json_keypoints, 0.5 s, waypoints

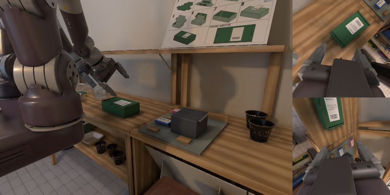R 400 -23 991, 66 -3 -75, 75 -3 67, 94. L 452 248 961, 38 -49 -79, -79 -61 -1, 94. Base. Camera -79 -604 1134, 72 64 -27, 66 -75 -3
{"right": {"points": [319.9, -19.7, 1080.1, 357.2, -21.7, 952.6, 442.2, -25.1, 1028.5]}, "left": {"points": [406.0, 306.2, 1055.5, 406.9, 213.2, 960.6, 497.2, 282.8, 961.7]}, "base": [0.0, 0.0, 0.000]}

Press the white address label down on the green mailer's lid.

{"done": true}
